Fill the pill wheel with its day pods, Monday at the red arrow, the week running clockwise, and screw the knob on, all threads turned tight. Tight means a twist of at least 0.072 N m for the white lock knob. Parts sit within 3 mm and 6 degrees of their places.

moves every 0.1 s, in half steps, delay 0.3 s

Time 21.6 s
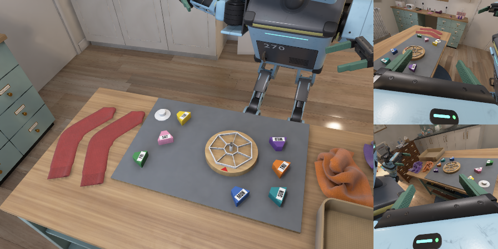C548 R509614508535529411406510467110e493649614 L603631428403525504508513599110e702680430

hold
B505502505
B516507519
B530513535
B542519549
B548522556
B548522556
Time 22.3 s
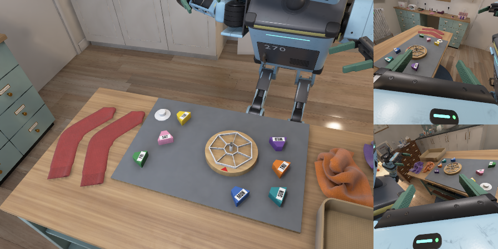C548 R509614500538529412408510463110e491649609 L607630424403525501504513599110e705680429

B542519549
B530513536
B515506518
hold
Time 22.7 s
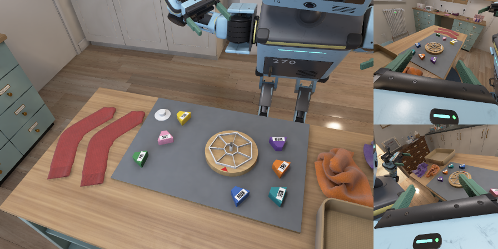C548 R517614460552529420415510448110e481649567 L626631401404525485488513598110e721680424

hold
hold
hold
hold
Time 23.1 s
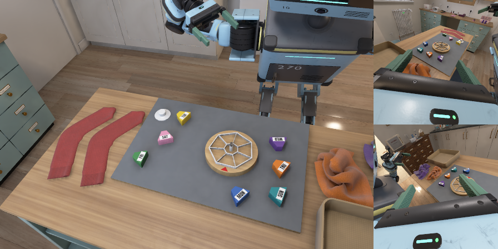C548 R521614449556529423418510444110e478649548 L632631396405525480483513598110e728680423

hold
R499502498
R501508487501498508500
R502518471501494517494
R502532446501490530500
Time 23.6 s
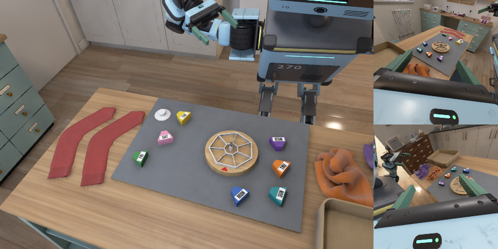C548 R521614450556529422418510444110e479649550 L632631396405525480483513598110e727680423

R501546425502486543495
R502554411503482549500
R504556406502478552495
R504556406503474551500
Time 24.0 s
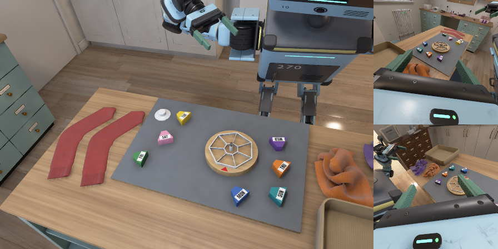C548 R521618443555537425419500441104e474646543 L632631396405525480483513598110e727680423

R501556405505472550495
R501556405507470550500e487504350 Le500498500
R501558405506468548494
R500554408508468547500
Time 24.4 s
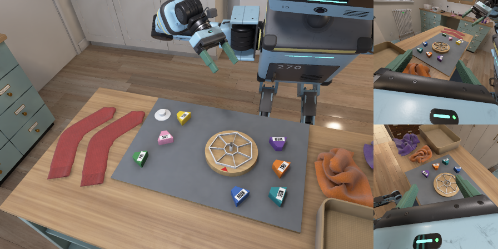C548 R522630423548558435436473428094e463641515 L632631396405525480483513598110e727679423

R500556408509466544495
R501556405510462542500
R499556406514460540495e545492385
R499554406515458539500
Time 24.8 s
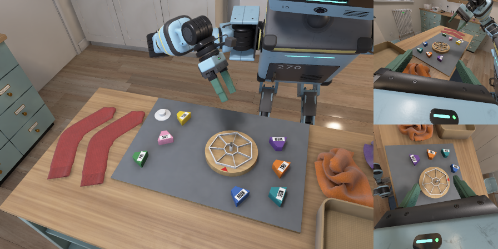C548 R522643402538577449468459414083e463642483 L632631396405525480483513598110e728679423

R499552406516458536495
R500552408517456532500
R498552409518456531495
R498552413517458528500
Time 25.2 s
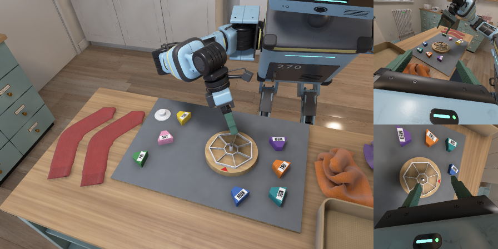C548 R523655381525591467508464407073e473641458 L632631396405525480483513598110e728679423

R499548419517460523497
R497550429517466519500
R497556440514472516500
R497552460509480511500
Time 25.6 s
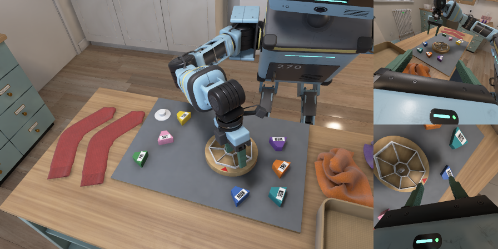C548 R524666361511599487545483412063e490640437 L632631396405525480483513598110e728679423

R495538480504490505500
R495520494501496502500
hold
hold
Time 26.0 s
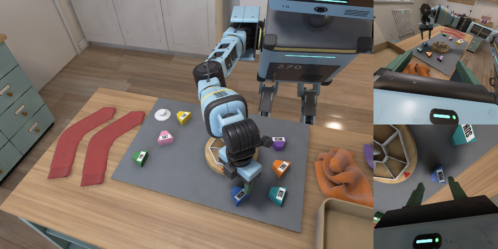C548 R524678349501600500564499423060e509639424 L632631396405525480483513598110e728679423

hold
hold
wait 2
R502522499
R504544500500502500500
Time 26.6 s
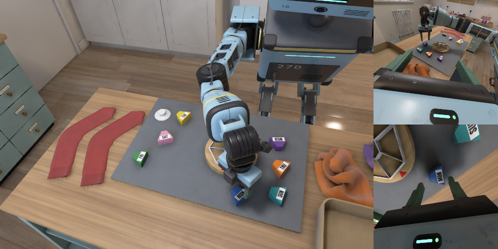C548 R523681348500600500565500424060e510640423 L632631396405525480483513598110e728679423

R503550501
R500540500
R500522500
hold
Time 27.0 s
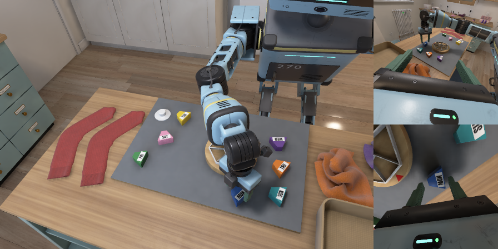C548 R524687348500600500565500424060e510643423 L632631396405525480483513598110e728679423

hold
R500500500500500500479
hold
hold
hold
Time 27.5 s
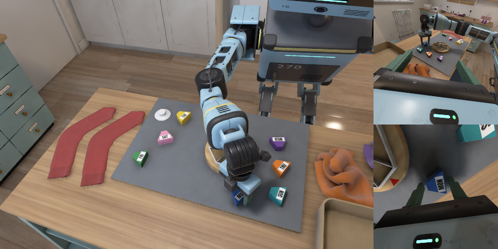C548 R524691348500600500565500424060e509646424 L632631396405525480483513598110e728679423

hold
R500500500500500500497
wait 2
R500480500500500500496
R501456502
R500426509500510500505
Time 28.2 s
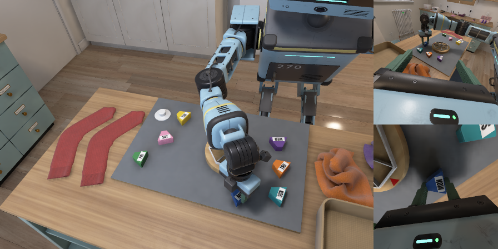C548 R524691348500600500565500424041e509646424 L632631396405525480483513598110e728679423

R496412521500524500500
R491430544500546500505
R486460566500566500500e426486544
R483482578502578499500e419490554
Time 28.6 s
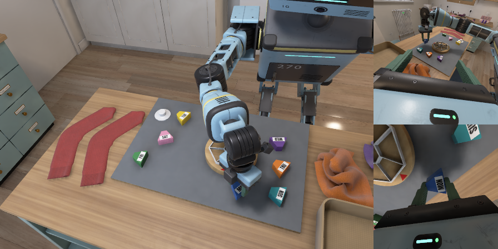C548 R524679349500600500560500420042e509641424 L632631396405525480483513598110e728679423

R483492584502584499500e422482561
R487500578502582499500e433484561
R488508571502574499500
R491516552504554498500
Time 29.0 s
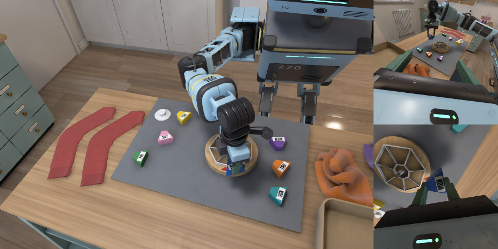C548 R520671363500600499514499401041e495637432 L632631396405525480483513598110e728680423

R494518531502532499500
R498514514502514499500
hold
R500500500500500500500
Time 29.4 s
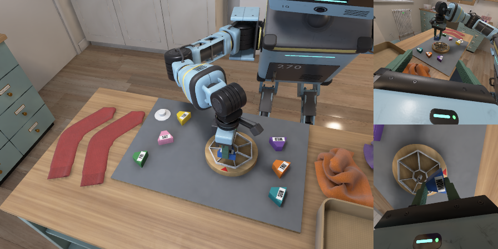C548 R518673377500600500467500406041e483636444 L632631396405525480483513598110e728679423

hold
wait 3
R504512498
R504524500
R504534500
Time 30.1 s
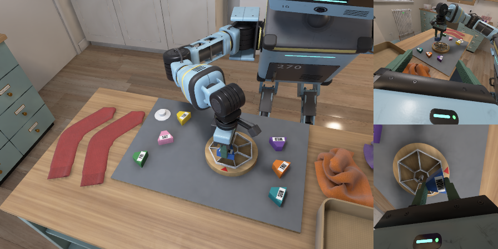C548 R518674378500600500463500407041e482637445 L632631396405525480483513598110e728679423

R500536500
R500530500
R501522502
R500516500
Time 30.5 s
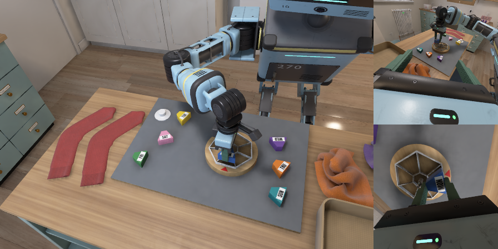C548 R519680378500600500464500407041e482639445 L632631396405525480483513598110e728679423

R500514500
R500508500
hold
R500502500500500500500
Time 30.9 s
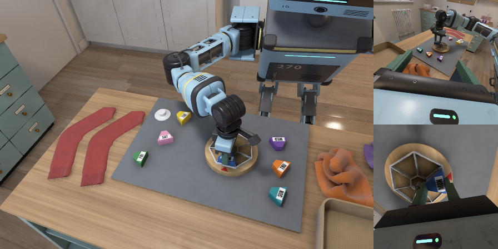C548 R519684378500600500464500407041e481641445 L632631396405525480483513598110e728679423

hold
R500502500500500500510
R500502500500500500507
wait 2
R500500500
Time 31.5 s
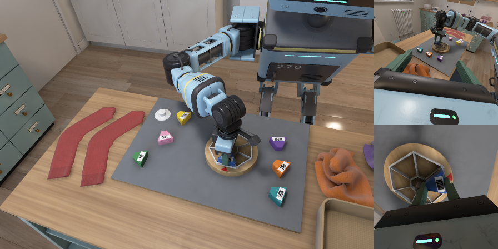C548 R519685378500600500464500407045e481642445 L632631396405525480483513598110e728679423

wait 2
R500482500
R497460503500498500500
R488442517500488500500
R474436536500476500503
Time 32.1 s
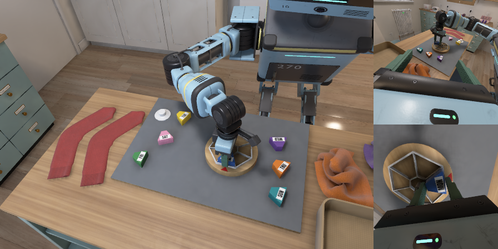C548 R519685378500600500464500407048e481642445 L632631396405525480483513598110e728679423

R455458566500458500500
R440486591500444500500
R433500600500438500500e442506601
R433500600502436499505e451506605
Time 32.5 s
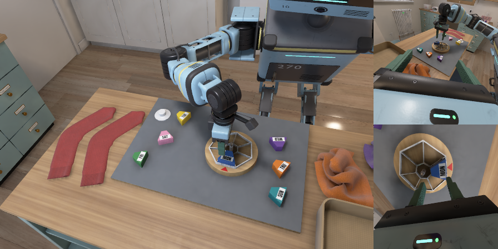C548 R515672383500600499477499403051e479637448 L632631396405524480483513598110e728679423

R433500600503436501500
R433500600501436502500
R433504600502436499500
R434506598502436499504
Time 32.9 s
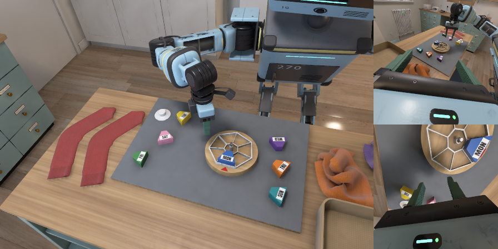C548 R500672405500600499523499403056e467639469 L632631396405524480483513598110e728680423

R443516587502442499500
R453528572500454500500
R471532544501472502500
R487528519503488501500
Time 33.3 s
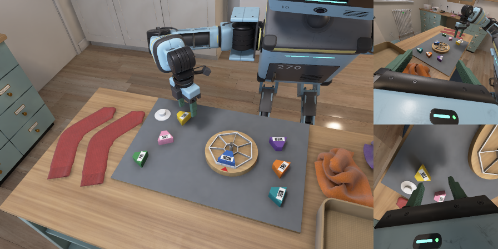C548 R485673426500600500565500424060e462642494 L632631396405524480483513598110e728679423

R497516503
R500506500500500500500
hold
hold
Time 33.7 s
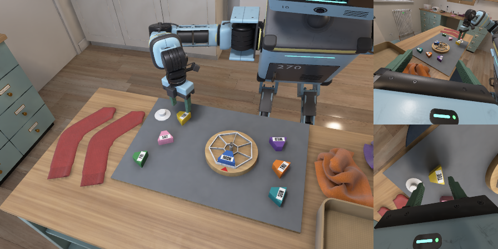C548 R480679435500600500578500438060e462644508 L632631396405525480483513598110e728679423

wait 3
R499512498
R498526496
R498540496
R499546498
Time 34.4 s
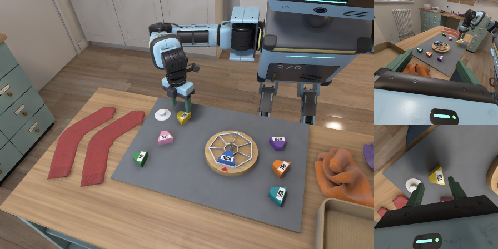C548 R480680435500600500578500438060e462644508 L632631396405525480483513598110e728679423

R500540500
R500528500
R500512500
hold
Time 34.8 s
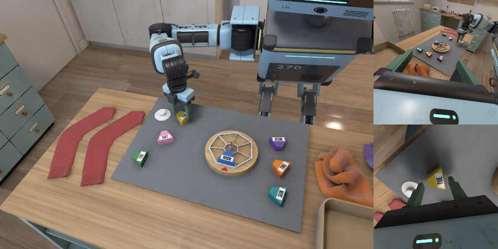C548 R480688434500600500578500437060e462645509 L632631396405525480483513598110e728679423

R500500500
R500500500498500501478
hold
hold
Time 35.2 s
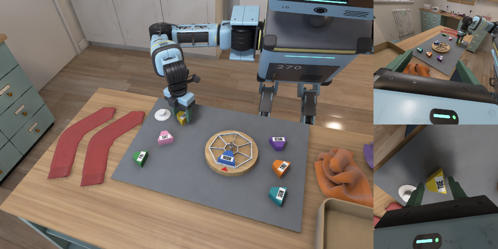C548 R480691434500600500578500437060e462645509 L632631396405525480483513598110e728679423

hold
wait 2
R500482500500498500505
R500460500500500500500
R503434497502504499500
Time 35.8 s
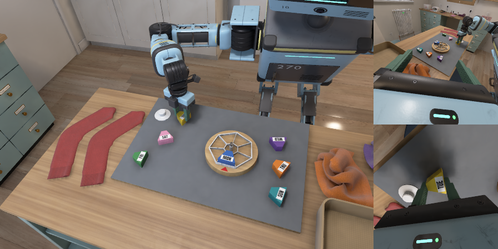C548 R480691434500600499578500437041e462645510 L632631396405525480483513598110e728679423

R506416489500512500500
R517426470500538500500
R532444450500564500500e498480427 Le500498500
R540470438502576499500
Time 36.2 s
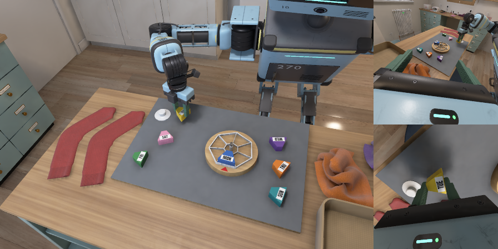C548 R480683434500600500578500437041e462644508 L632631396405525480483513598110e728679423

R539488436500580500500
R541500435500582500500
R541500435500582500500
R541500435500582500500e514486430
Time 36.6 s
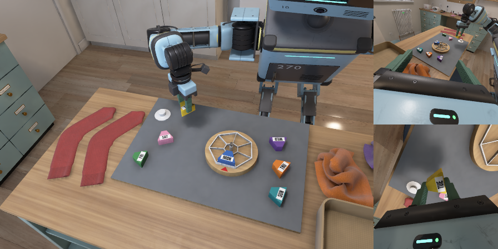C548 R486670424500600500546500411041e462641494 L632631396405525480483513598110e728679423

R542500437500582500500e517486435
R542500437498582501500e522488433
R541502435500582500500e523490435
R541498435500582500500
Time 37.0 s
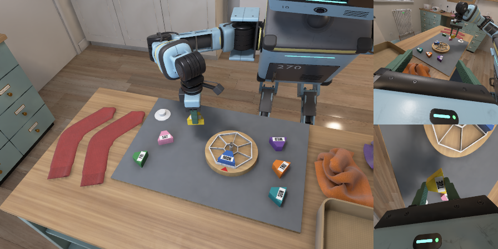C548 R495670410500600501486501401041e465639478 L632631396405525480483513598110e728679423

R542500437500580500500
R538504443498572501500
R530508454498562501500
R519514469500542500500
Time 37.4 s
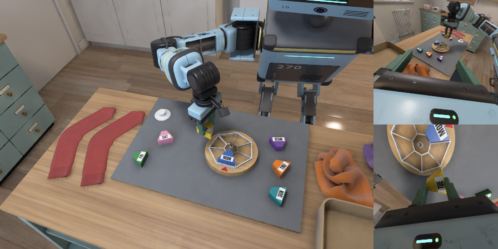C548 R505670396500600501430501428041e471636463 L632631396405525480483513598110e728679423

R511516482500524500500
R506510493
R502504499
hold
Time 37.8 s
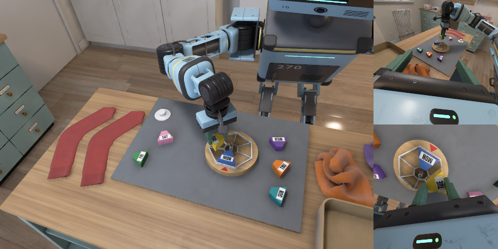C548 R511671386500600501406500466041e476636453 L632631396405525480483513598110e728679423

hold
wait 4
R500512500500502500500
R500526500
R500536500
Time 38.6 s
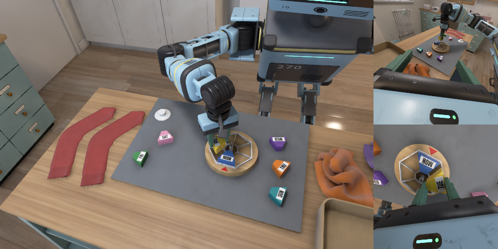C548 R512673385500600500405500470041e477637452 L632631396405525480483513598110e728679423

R500538500498500501500
R500532500
R500522500e497504503
R502518499e500498500
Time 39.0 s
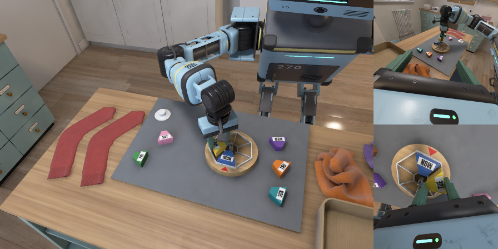C548 R512678385500600500404500471041e476639452 L632631396405525480483513598110e728679423

R502514499
R500508500
hold
hold
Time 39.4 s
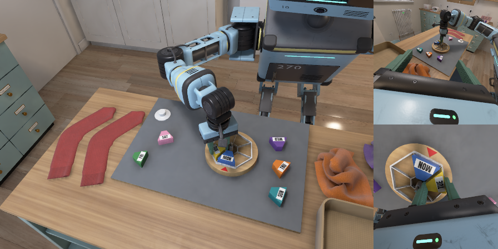C548 R512684385499600500404499471041e476640453 L632631396405525480483513598110e728679423

R500502500
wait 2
R500502500500500500510
R500502500500500500507
hold
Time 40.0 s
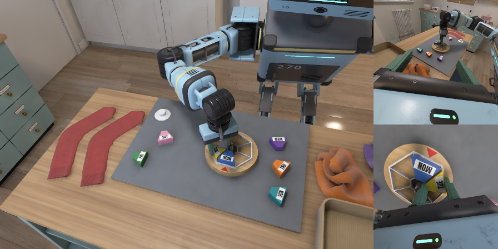C548 R512684385499600499404499471041e475640453 L632631396405525480483513598110e728679423

hold
hold
hold
R500482500
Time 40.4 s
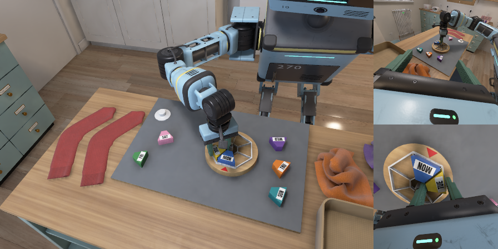C548 R512685385499600499404499471048e475641453 L632631396405525480483513598110e728679423

R503460501500502500500
R518442501499516503500
R537440503501536508503
R559462509501558513500e530450473
R575488510497574517504e535454466
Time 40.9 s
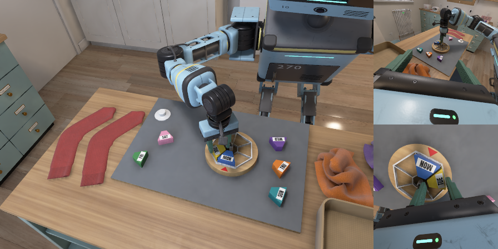C548 R513679385499600499404499473048e476639453 L632631396405525480483513598110e728679423

R580498512495580518500e541470460
R582500511492580517500e551472453
R580504512489580518500e556456459
R582502511487580519504e566454457
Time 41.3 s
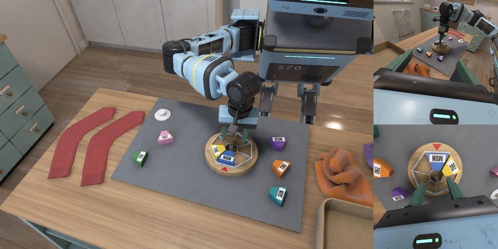C548 R526672387489599500402489519053e482630447 L632631396405525480483513598110e728679423

R582498511484580518500e572466455
R580500512482580519500e573472458
R582504511479580521500
R579508510476576520503
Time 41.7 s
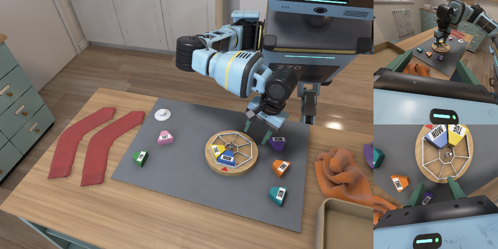C548 R544672389475597502433482572057e494622437 L632631396405525480483513598110e728679423

R572518509477568517500e584472473
R559526509478556514500e578470482
R538530507485536511500
R517528503493516503500
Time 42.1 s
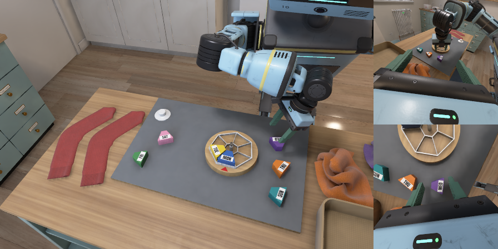C548 R562674392463593503486491599060e512617428 L632631396405525480483513598110e728679423

R504518500497506499500
hold
hold
hold
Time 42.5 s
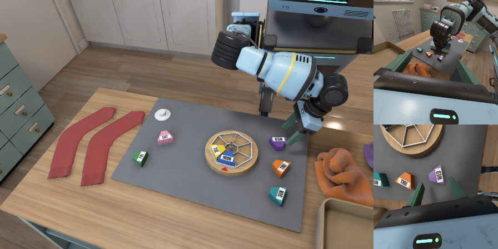C548 R569680393458591504509500600060e524614425 L632631396405525480483513598110e728679423

hold
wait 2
R496510502
R490524502501500502500
R483536501
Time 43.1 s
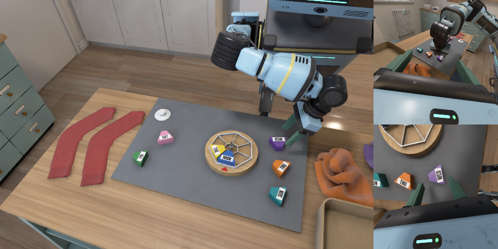C548 R569680393458591504510500600060e524614425 L632631396405525480483513598110e728679423

R481542502
R484536503500498500500
R490524502
R496512500
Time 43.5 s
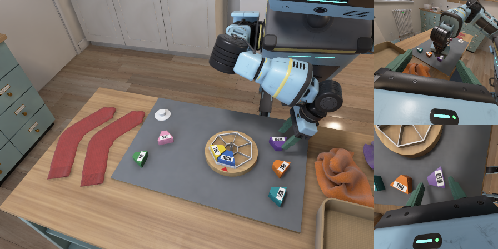C548 R566686393457590504510500600060e522616424 L632631396405525480483513598110e728679423

hold
hold
R500500500500500500479
hold
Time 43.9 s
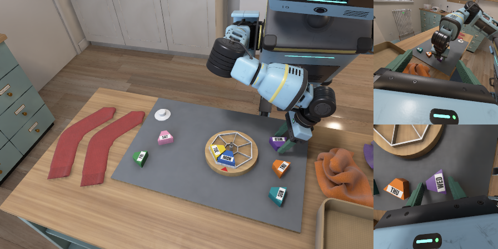C548 R564690394457590504509500600060e520619424 L632631396405525480483513598110e728679423

hold
hold
hold
R500500500500500500497
hold
